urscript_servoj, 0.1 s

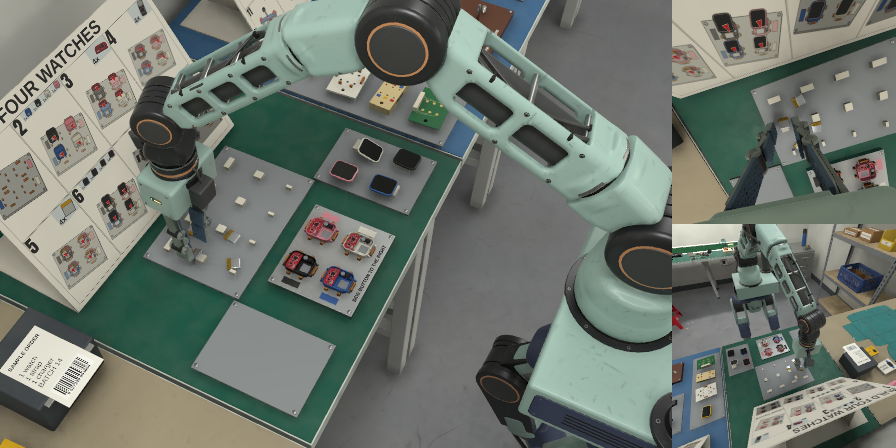R joints -3 54 10 77 -10 50 19, 626 89 52, 1 0 -100, -8 -100 0, 28. Torso joints 367. Base. Camera 114 636 1114, 26 -51 -82, -90 -44 0
servoj([-0.0462, 0.9371, 0.1693, 1.3361, -0.1789, 0.8737, 0.3387])
rq_move(203)
set_torso([0.367])
set_base([0.000, 0.000, 0.0000])

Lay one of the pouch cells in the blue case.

servoj([-0.0486, 0.9600, 0.1652, 1.3361, -0.1813, 0.8511, 0.3400])
set_base([0.000, 0.000, -0.0001])
